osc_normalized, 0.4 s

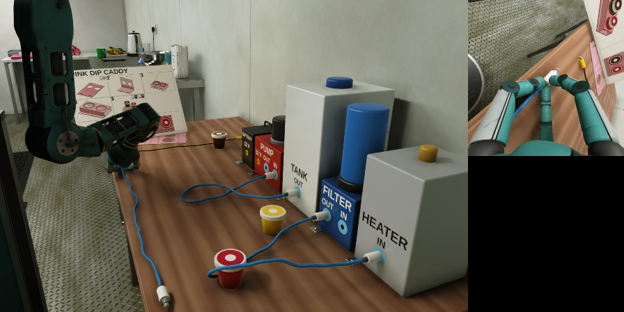R 190 274 18, -2 74 -67, 86 36 37, 9, tips 0 -11 152, 13 8 153, -11 6 152. Base. Camera 121 -869 450, 34 87 -35, 93 -37 0

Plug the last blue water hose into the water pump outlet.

[0.001, -0.001, 0.031, 0.000, 0.000, 0.000, 1.00, 0.000, 0.000, 0.000, 0.000, 0.000, 0.000, 0.000, 0.000, 0.000, 0.000, 0.000, 0.000]
